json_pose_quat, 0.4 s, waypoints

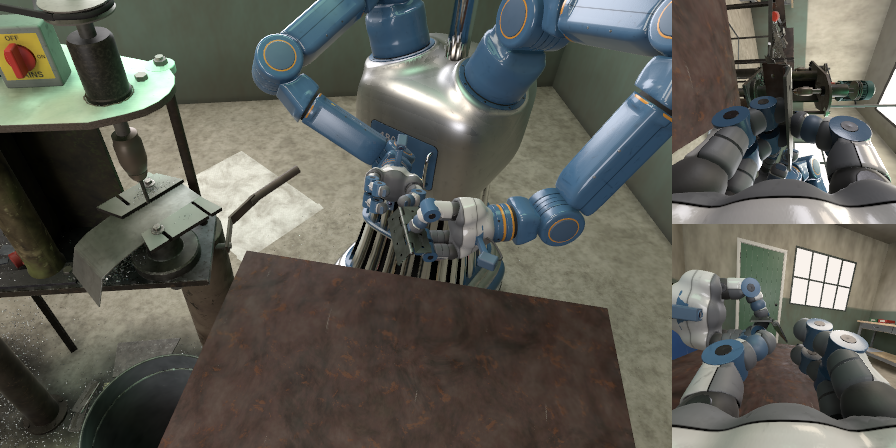R 449 158 189, 77 52 36, 54 -84 6, 14, tips 0 -19 115, 15 18 117, -15 18 117. L 503 238 203, 71 -70 -7, 5 -5 100, 0, tips 0 15 107, 15 -3 109, -15 -3 109. Camera 1000 496 771, -54 -46 -71, -64 77 0
{"right": {"position": [0.449, 0.158, 0.189], "rotation": [0.213, -0.535, -0.182, -0.797], "gripper": 0.014, "thumb": [0.000, -0.019, 0.115], "index": [0.015, 0.018, 0.117], "middle": [-0.015, 0.018, 0.117]}, "left": {"position": [0.503, 0.238, 0.203], "rotation": [0.631, 0.675, 0.280, 0.262], "gripper": 0.000, "thumb": [0.000, 0.015, 0.107], "index": [0.015, -0.003, 0.109], "middle": [-0.015, -0.003, 0.109]}}

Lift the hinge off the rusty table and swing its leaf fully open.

{"right": {"position": [0.482, 0.183, 0.189], "rotation": [0.151, -0.492, -0.250, -0.820], "thumb": [0.000, -0.020, 0.116], "index": [0.015, 0.018, 0.118], "middle": [-0.015, 0.018, 0.118]}, "left": {"rotation": [0.631, 0.675, 0.279, 0.263], "thumb": [0.000, 0.008, 0.102], "index": [0.015, 0.006, 0.101], "middle": [-0.015, 0.006, 0.101]}}
